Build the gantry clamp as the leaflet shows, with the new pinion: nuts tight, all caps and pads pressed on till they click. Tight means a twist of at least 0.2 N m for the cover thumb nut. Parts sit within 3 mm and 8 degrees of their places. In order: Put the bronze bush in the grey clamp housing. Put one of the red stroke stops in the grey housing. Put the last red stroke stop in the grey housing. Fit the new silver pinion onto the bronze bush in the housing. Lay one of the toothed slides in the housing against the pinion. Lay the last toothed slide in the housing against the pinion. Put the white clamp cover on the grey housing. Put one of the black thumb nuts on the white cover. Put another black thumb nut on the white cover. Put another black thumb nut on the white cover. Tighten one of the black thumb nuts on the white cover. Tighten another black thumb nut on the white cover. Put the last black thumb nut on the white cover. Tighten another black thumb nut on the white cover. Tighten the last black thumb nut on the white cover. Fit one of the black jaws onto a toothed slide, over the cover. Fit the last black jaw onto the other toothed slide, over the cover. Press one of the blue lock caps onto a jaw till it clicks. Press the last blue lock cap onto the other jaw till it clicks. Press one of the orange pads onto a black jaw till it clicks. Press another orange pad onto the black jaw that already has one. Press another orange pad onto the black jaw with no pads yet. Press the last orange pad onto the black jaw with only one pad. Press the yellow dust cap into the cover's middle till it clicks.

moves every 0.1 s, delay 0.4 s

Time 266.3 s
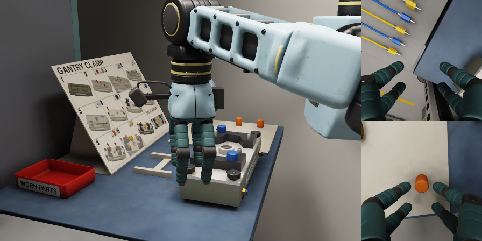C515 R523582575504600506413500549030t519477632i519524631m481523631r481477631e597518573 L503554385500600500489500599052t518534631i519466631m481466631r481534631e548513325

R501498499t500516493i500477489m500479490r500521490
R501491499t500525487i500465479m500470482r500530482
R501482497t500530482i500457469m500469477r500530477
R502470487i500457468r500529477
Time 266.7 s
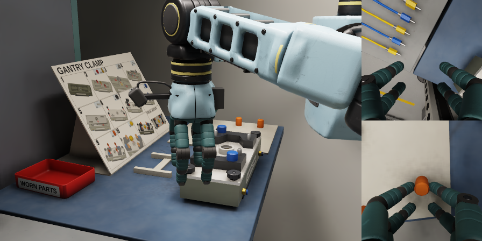C515 R523584575503600506413500549019t519483632i519518631m481517631r481483631e597518574 L503554385500600500489500599052t518534631i519466631m481466631r481534631e548513325

R503462474t500530483i500455467m500470477r500530477
R505465455
R507473440
R508481430500499500500e488495500 Le500500500
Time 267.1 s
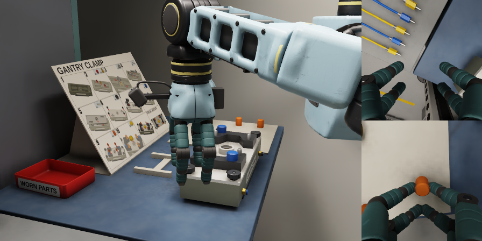C515 R523581575503600506413500549015t519486630i519517631m481505626r481495626e597518574 L503554385500600500489500599052t518534631i519466631m481466631r481534631e548513325

R509484426
R509485425
R510486425
R510486425499499500500
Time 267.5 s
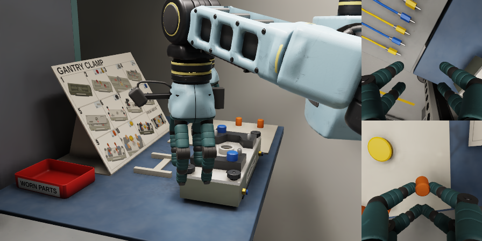C515 R524570562503600507413499549014t519486630i519517631m481505626r481495626e597516574 L503554385500600500489500599052t518534631i519466631m481466631r481534631e548513325

R510486425
R509486425
R510486425e442491479
R509486425499499500500
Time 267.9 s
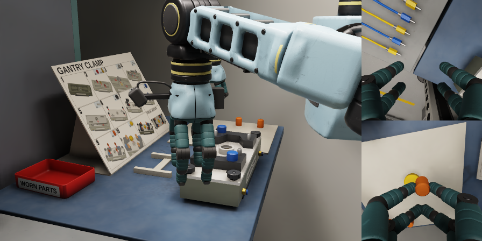C515 R526565537502600507413498549014t519486630i519517631m481505626r481495626e590515573 L503554385500600500489500599052t518534631i519466631m481466631r481534631e548513325

R510486425
R510486425
R510486425499499500500
R510486425
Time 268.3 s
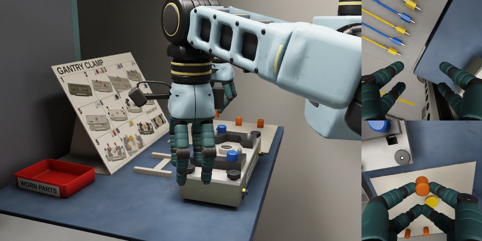C515 R528560511502600507412498548014t519486630i519517631m481505626r481495626e572513569 L503554385500600500489500599052t518534631i519466631m481466631r481534631e548513325

R510486425
R510486425499499500500e460483431
R510489427499499501500
R510502436
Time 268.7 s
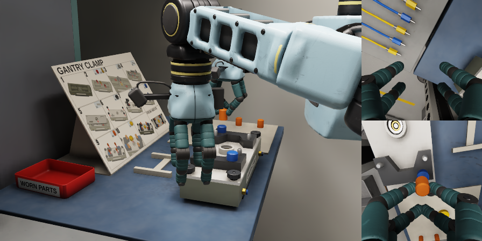C515 R531555486501600508412498547014t519486630i519517631m481505626r481495626e550509555 L503554385500600500489500599052t518534631i519466631m481466631r481534631e548513325

R509517448t500529483i500455465r500530476
R506525468
R503525484
R502517495
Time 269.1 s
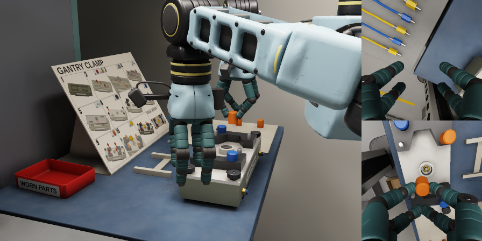C515 R533550460501600508411497546014t519486630i519517631m481505626r481495626e535504531 L503554385500600500489500599052t518534631i519466631m481466631r481534631e548513325

hold
hold
hold
hold
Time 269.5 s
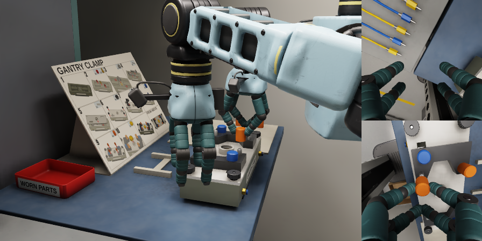C515 R535557446501600508411497546014t519486630i519516631m481505626r481495626e531505518 L503554385500600500489500599052t518534631i519466631m481466631r481534631e548513325

hold
hold
hold
R501500502
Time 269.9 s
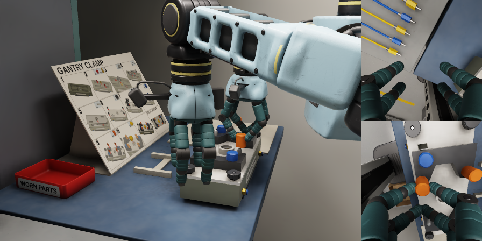C515 R535559446501600507411497546014t519486630i519516631m481505626r481495626e531506518 L503554385500600500489500599052t518534631i519466631m481466631r481534631e548513325

hold
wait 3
R501500501501500500500
R500501501
R500503501
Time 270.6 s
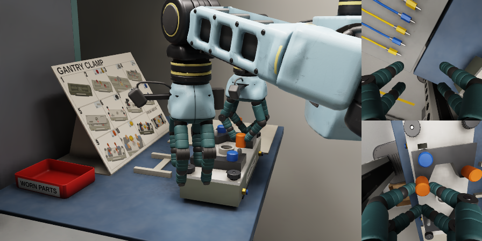C515 R535559446501600507411497546014t519486630i519516631m481505626r481495626e531506519 L503554385500600500489500599052t518534631i519466631m481466631r481534631e548513325

R500504501
R501505501
R501506501
R501506500
R501506500
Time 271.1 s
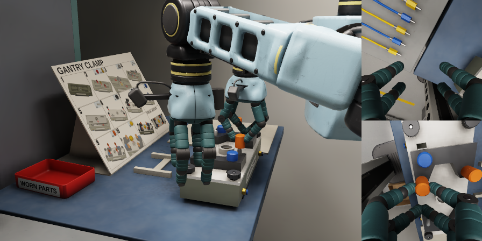C515 R535560446501600508411497546014t519486630i519516631m481505626r481495626e531506518 L503554385500600500489500599052t518534631i519466631m481466631r481534631e548513325

R501506501
R502506501
R502506501t500529484
R502506501
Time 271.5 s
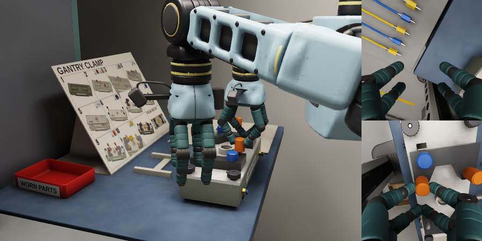C515 R535562446501600508411497546014t519486630i519516631m481505626r481495626e530507518 L503554385500600500489500599052t518534631i519466631m481466631r481534631e548513325

R501506501
R501507501
R501507501
hold
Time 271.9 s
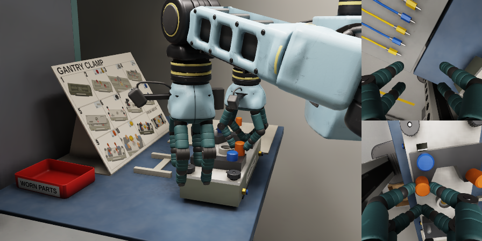C515 R535564446501600508411497546014t519486630i519516631m481505626r481495626e530508518 L503554385500600500489500599052t518534631i519466631m481466631r481534631e548513325

hold
R500503501t500522490i500463477m500476484r500524484
R500501501t500508497i500486494m500491495r500509495
Rt500499500i500501500m500501500r500499500
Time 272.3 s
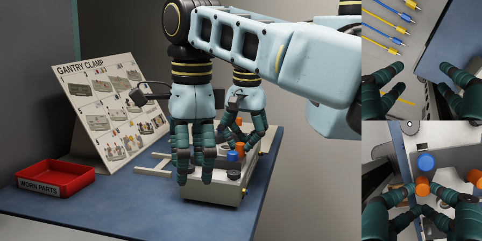C515 R535565446500600507411497546014t519486630i519516630m481505626r481495626e530509518 L503554385500600500489500599052t518534631i519466631m481466631r481534631e548513325

R501499501t500497500i500503500m500503500r500497500
R501493501t500495500i500505500m500504500r500496500
R501483502501501500500t500492500i500507500m500511502r500489502
R501468510501506500500t500493501m500513503r500487503
R500459521500513500500t500496501i500502500m500512503r500488503
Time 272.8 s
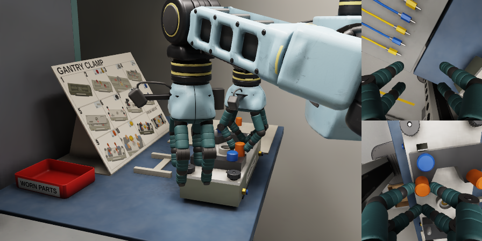C515 R535564446500600508411497546018t519484630i519518631m481507627r481493627e530509519 L503554385500600500489500599052t518534631i519466631m481466631r481534631e548513325

R499467541500525500500t500499501m500508503r500492503
R498482558500535500500m500505502r500495502
R498498571500543499500
R498506576500546499500
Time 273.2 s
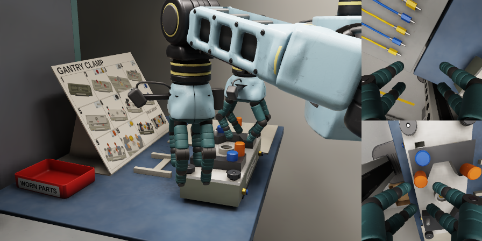C515 R535558448501600508413497549032t519476631i519524631m481517629r481483629e531506519 L503554385500600500489500599052t518534631i519466631m481466631r481534631e548513325

R498510578501548499500m500501500r500499500
R499512578501548500500e558509563
R501512578501549500500e566509557
R503512578501549500500e573510551
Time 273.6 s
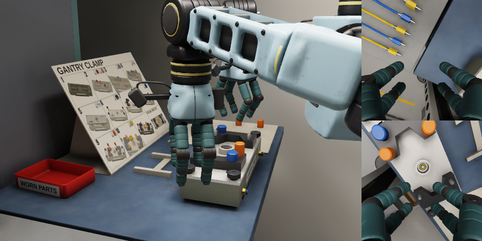C515 R534552467504600506440498580032t519476631i519524631m481523631r481477631e537504537 L503554385500600500489500599052t518534631i519466631m481466631r481534631e548513325

R507512578501549499500
R510513578501549500500
R514513578501548500500
R518512577501548500500
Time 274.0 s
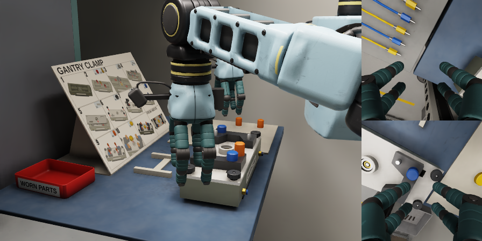C515 R533556494506600502493498600032t519476631i519524631m481524631r481476631e557507560 L503554385500600500489500599052t518534631i519466631m481466631r481534631e549513325

R522512576501548500500
R525512574501548500500
R527512574501548500500
R528512573502548500500e562506486
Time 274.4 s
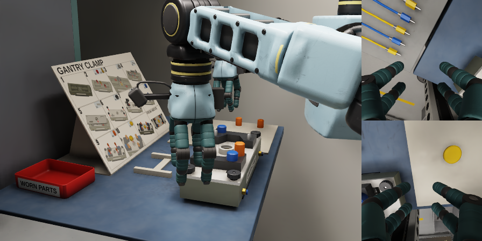C515 R536560520507600498549499587032t519476631i519524631m481524631r481476631e585512572 L503554385500600500489500599052t518534631i519466631m481466631r481534631e548513325

R528514570502546500500e552506484 Le499502501
R526516563502542501500e541505483
R519519545501530500500e527502488
R512520526501517500500e514502493
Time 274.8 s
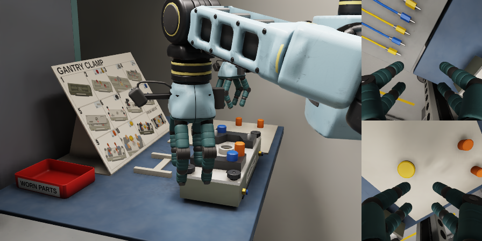C515 R544564546504600494588499547032t519476631i519524631m481524631r481476631e612514572 L503554385500600500489500599052t518534631i519466631m481466631r481534631e548513325

R506515511e505499498
Re501499499
R502502501501501500500
hold
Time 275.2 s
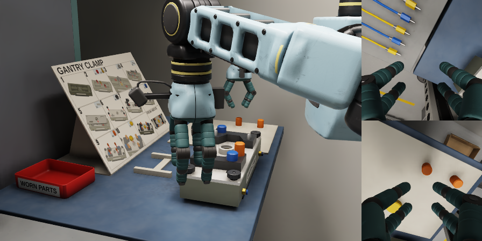C515 R552570565501600493600500504032t519476631i519524631m481524631r481476631e627516567 L503553385500600500489500599052t518534631i519466631m481466631r481534631e548514325

hold
hold
hold
R500499498
